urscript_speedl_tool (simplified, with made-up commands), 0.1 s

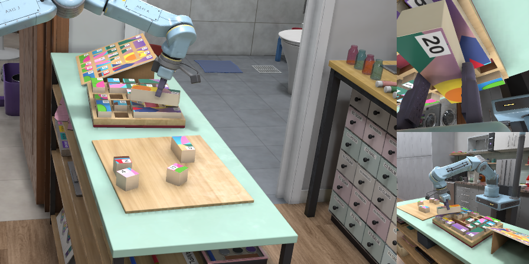R -52 658 1855, -24 97 2, -11 0 -99, 39. Base. Camera 763, 4 39 92, 100 -10 0

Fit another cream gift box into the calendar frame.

speedl(in_tool([-0.033, -0.059, 0.008, -0.32, 0.02, -1.23]), a=5)
rq_move(139)
set_base([0.000, 0.000, 0.00])
